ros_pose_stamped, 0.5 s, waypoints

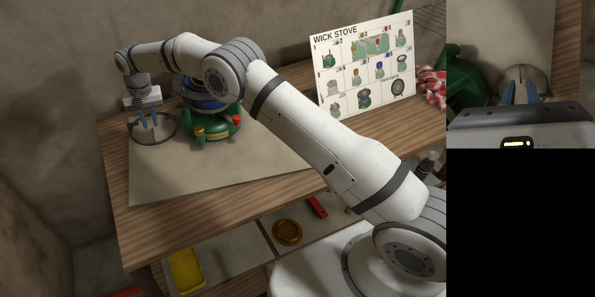R 728 313 89, 1 0 -100, 17 98 1, 22. Base. Camera -30 349 697, 65 -24 -72, -39 -92 -5
pose: {position: {x: 0.7277, y: 0.3133, z: 0.0891}, orientation: {x: 0.088, y: 0.996, z: 0.003, w: 0.006}}
gripper: {position: 0.0217}
base: {forward: 0.0000, left: 0.0000, turn_left: 0.000}

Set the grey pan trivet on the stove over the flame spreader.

pose: {position: {x: 0.7281, y: 0.3140, z: 0.0515}, orientation: {x: 0.088, y: 0.996, z: 0.003, w: 0.006}}
base: {forward: -0.0002, left: 0.0000, turn_left: 0.000}
